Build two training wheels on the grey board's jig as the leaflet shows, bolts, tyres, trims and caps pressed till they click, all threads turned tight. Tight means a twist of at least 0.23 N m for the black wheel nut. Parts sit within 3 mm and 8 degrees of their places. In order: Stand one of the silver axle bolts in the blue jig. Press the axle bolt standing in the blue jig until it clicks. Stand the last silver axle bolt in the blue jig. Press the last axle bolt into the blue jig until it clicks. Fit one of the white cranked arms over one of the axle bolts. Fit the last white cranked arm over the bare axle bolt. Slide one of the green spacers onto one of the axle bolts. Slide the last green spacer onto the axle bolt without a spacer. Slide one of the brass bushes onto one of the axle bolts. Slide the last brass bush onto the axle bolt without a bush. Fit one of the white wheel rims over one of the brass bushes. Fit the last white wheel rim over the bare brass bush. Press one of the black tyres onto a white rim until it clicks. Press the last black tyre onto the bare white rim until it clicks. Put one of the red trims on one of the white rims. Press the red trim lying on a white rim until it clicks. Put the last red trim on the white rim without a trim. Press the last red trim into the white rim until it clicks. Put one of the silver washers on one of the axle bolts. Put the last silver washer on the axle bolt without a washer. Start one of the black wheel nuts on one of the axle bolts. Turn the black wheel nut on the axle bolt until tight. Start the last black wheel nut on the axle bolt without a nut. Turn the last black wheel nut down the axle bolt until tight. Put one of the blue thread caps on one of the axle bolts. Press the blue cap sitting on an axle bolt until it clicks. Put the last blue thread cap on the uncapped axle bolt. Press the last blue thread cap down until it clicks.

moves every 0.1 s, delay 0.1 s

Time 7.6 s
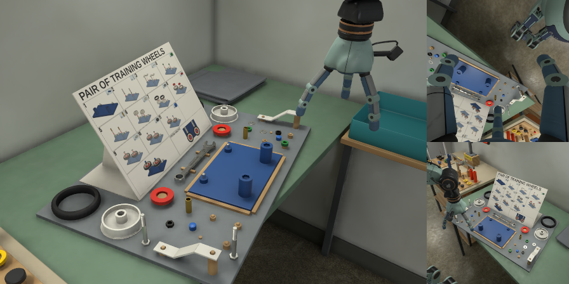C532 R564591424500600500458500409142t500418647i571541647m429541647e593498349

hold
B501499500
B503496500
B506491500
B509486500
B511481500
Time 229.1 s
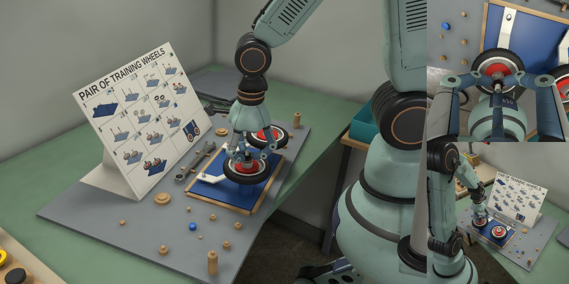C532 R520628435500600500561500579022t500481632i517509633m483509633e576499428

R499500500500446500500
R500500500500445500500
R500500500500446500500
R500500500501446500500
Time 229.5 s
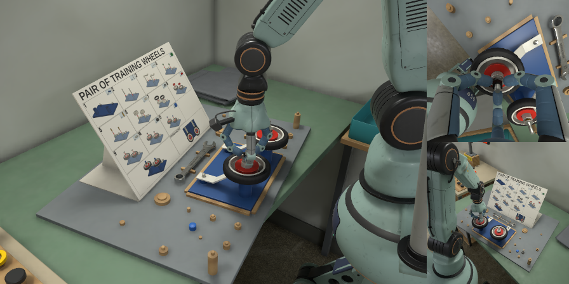C532 R520628435500600500485500599022t500481632i517509633m483509633e576499428

R500500500501447500500
R500500500500446500500
R500500500500445500500
R500500500500446500500
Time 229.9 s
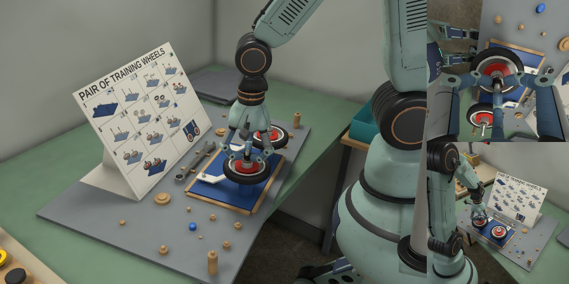C532 R520628435500600500418500558022t500481632i517509633m483509633e576499428

R500500500500446499500
R500500500500446499500
R500500500500445500500
R500500500500446500500
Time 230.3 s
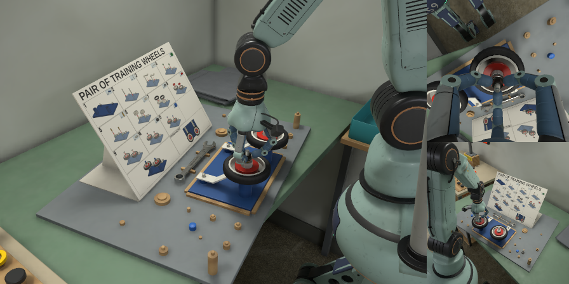C532 R520628435500600500402500481022t500481632i517509633m483509633e576499428

R500500500500446500500
R500500500500446500500
R500500500501445500500
R500500500501446500500
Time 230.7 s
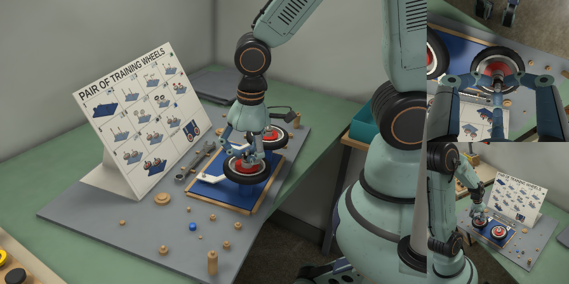C532 R520628435500600500446500416022t500481632i517509633m483509633e576499428

R500500500500446500500
R500500500500446500500t500505500i495497500m504498500
R500500500500445500500
R500500500500450500500t500505500i495497500m505498500
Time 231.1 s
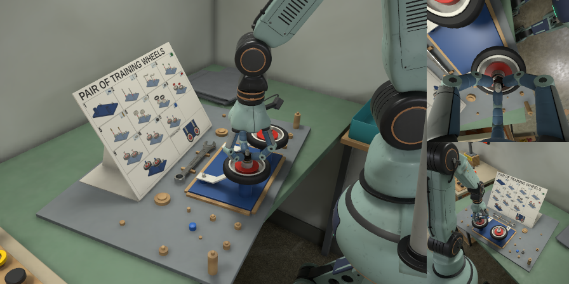C532 R520628435500600500524500403018t500483632i515509633m485508633e576499428

R500500500500468500500t500499500i500500499m505498500
Rt500500499i497498497m502499498
Rt500504497i493495495m505497496
Rt500505497i491495495m506497495
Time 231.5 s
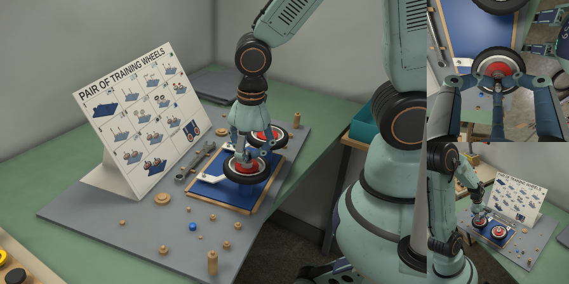C532 R520628434500600500559500419015t500484632i513508633m488507633e576499428

R500500501500504500500
R499500501500522500500i493496495
R499500500500543500500
R500500500500553500500i492495494m507496495
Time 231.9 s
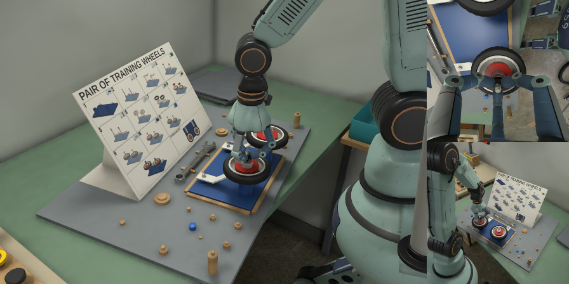C532 R520628435500600500539500408013t500486632i512508633m488507632e576499428

R500500500500554500500t500505497i491495493m508496494
R500500500500554500500t500506497i490494493m509495494
R500499500500554500500
R500499500500554500500
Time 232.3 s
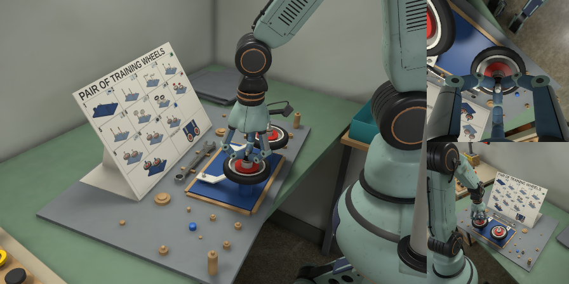C532 R520628435500600500461500408012t500486632i512507632m488506632e576499428

R500500500500554500500
R500500500499554500500
R500500500499554501500
R500500500500555500500
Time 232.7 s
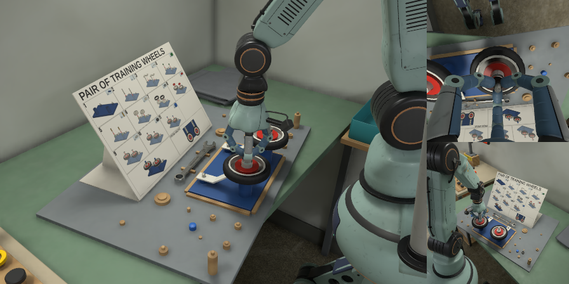C532 R520628435500600500406500465012t500486632i512507632m488506632e576499428

R500499500500554500500
R499500500500554500500
R500500500500554500500
R500499500500555500500
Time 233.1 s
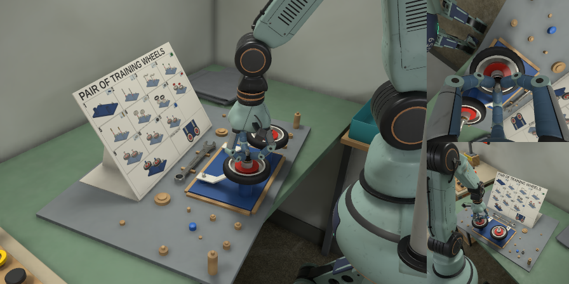C532 R520628435500600500410500543012t500486632i512507632m488506632e576499428

R499499500500555501500
R499500500500554501500
R499500500500554500500
R499500500500555500500
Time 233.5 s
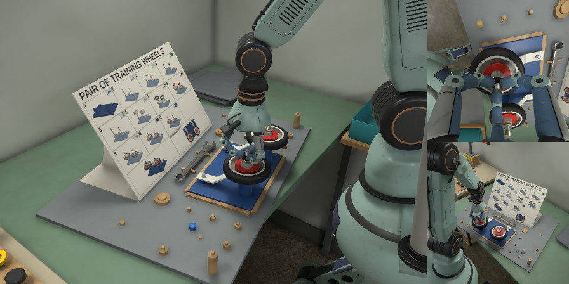C532 R520628435500600500470500595012t500486632i512507632m488506632e576499428

R499500499500554500500
R499499499500554501500
R499500500500554501500
R499500500500554500500
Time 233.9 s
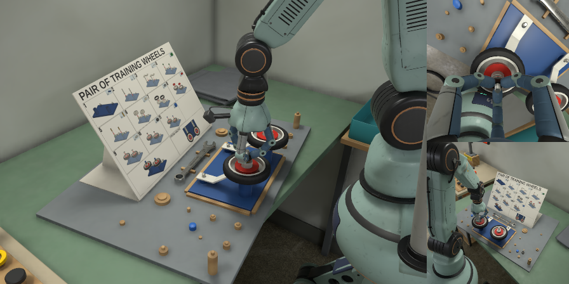C532 R520628435500600500548500588012t500486632i512507632m488506632e576499428

R499500500500554500500
R499499500500554500500
R499499500500551500500t500504497i492496495m507497496
R499500500500532500500t500501499i497499498m502499499
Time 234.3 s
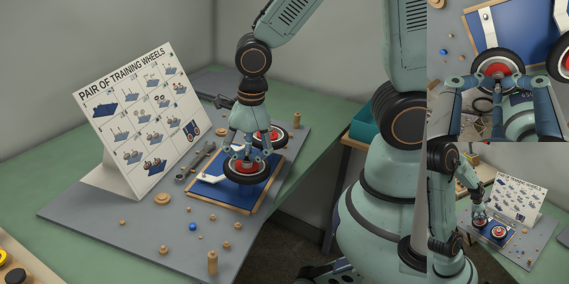C532 R520628435500600500596500526012t500486632i512507633m488506632e576499428

R499500500500511500500t500499500i501500500m499500500
Rt500496500i503501500m497501500
Rt500495500i503501499m497502499
Rt500497500
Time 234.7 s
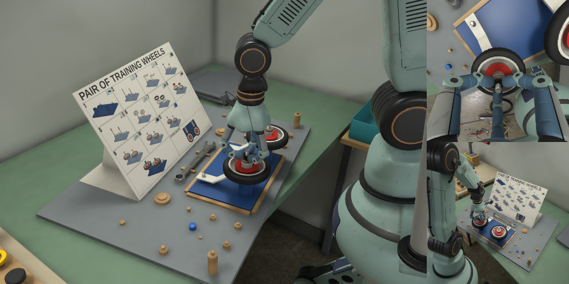C532 R520628435500600500600500508017t500483632i514509633m486508633e576499428

Ri502501500m498501500
R500500500500496500500
R500500500500478500500t500499500
R500500500500458500500i501500500
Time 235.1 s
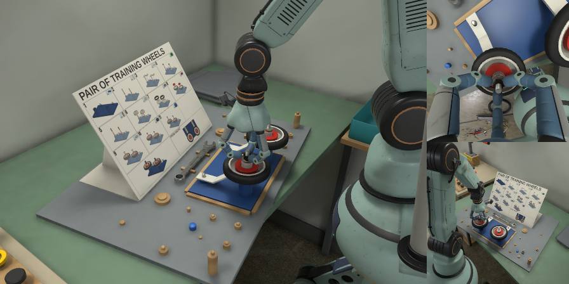C532 R520628435500600500599500515022t500481632i516510633m484509632e576499428

R500500500500448500500t500499501m500501500
R500500500500446500500
R501500500500446500500
R501500500500445500500
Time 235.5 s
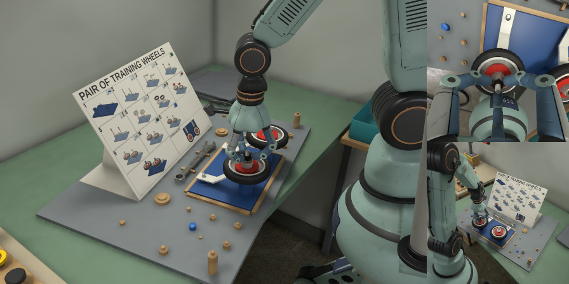C532 R520628435500600500562500578023t500480633i517510633m484510632e576499428

R500500500500445500500
R499500500500446500500
R500500500500446500500
R500500500500447500500
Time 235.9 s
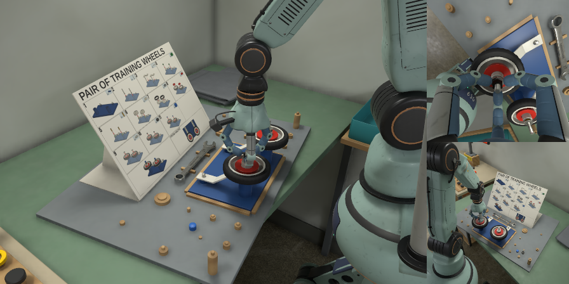C532 R520628435500600500485500599023t500480633i517510633m484510632e576499428

R500500500500446500500
R500500500500445500500
R500500500500446500500
R500500500500447500500
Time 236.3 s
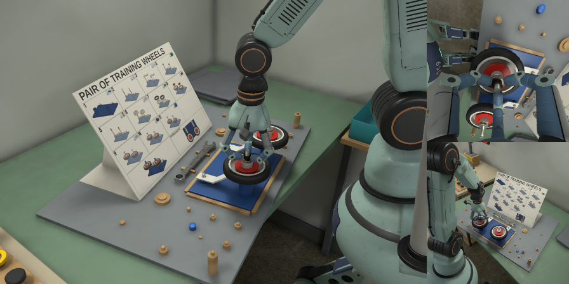C532 R520628434500600500418500557023t500480633i517510633m484510632e576499428

R500500500501446500500
R500500500501446500500
R500500500500446499500
R500500501500446499500
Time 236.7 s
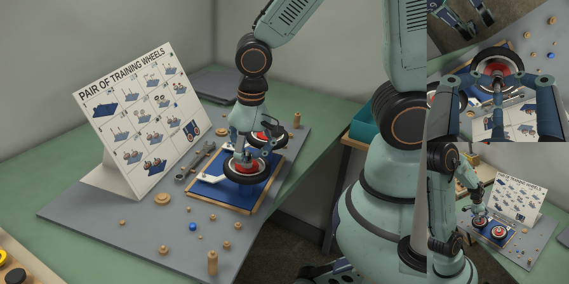C532 R520628434500600500402500481023t500480633i517510633m484510632e576499428

R500500501500446500500
R500500500500446500500
R500500499500446500500
R500500500500446500500
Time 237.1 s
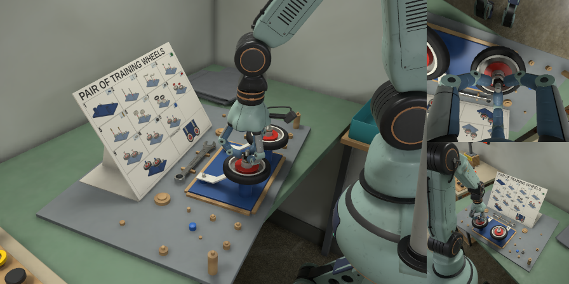C532 R520628435500600500446500416023t500480633i517510633m484510632e576499428

R500500500500446500500
R500500500501446500500t500506500i496498500m504497500
R500500500501446500500
R500500500500450500500i496497500m504497500
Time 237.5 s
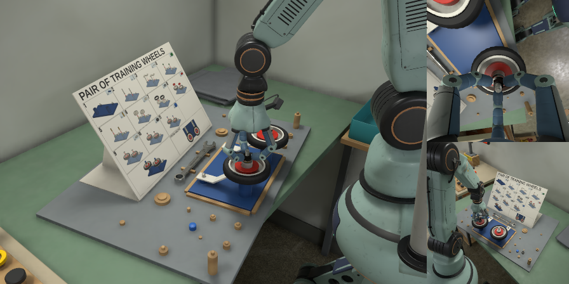C532 R520628435500600500524500403019t500483633i515509633m485509633e576499428

R500500500500468500500t500499500i500500499m502499500
R500500500500488500500t500502498i496498497m503499498
Rt500505496i493496495m507497495
Rt500507495i490494493m510495493
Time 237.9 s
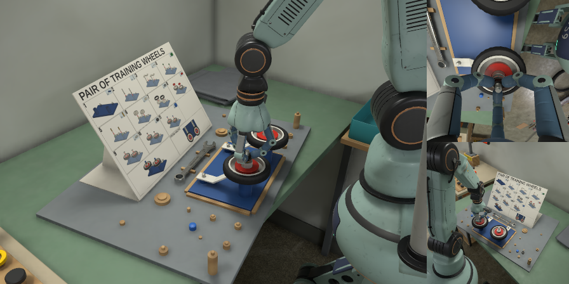C532 R520628435500600500559500419014t500485632i513508632m487507632e576499428

R500500500500504500500m509495494
R500500500500523500500t500505497
R500500500500543500500
R500500500500552500500
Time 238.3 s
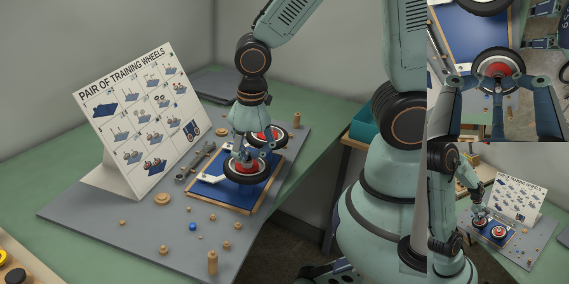C532 R520628435500600500539500408012t500486631i513507632m488507632e576499428

R500500500500554500500
R500499500500555500500
R500499500500555501500
R500500500500554501500
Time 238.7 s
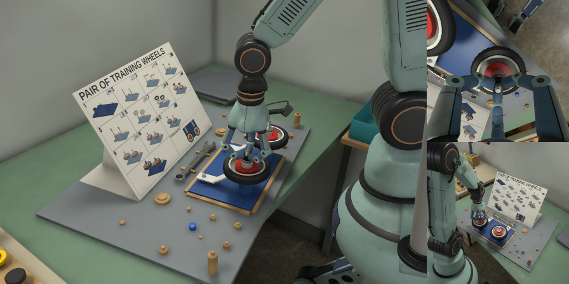C532 R520628435500600500460500408012t500486632i513507632m488506632e576499428

R500500500499554500500
R499500500499555500500
R499500500500554500500
R500500500500554500500
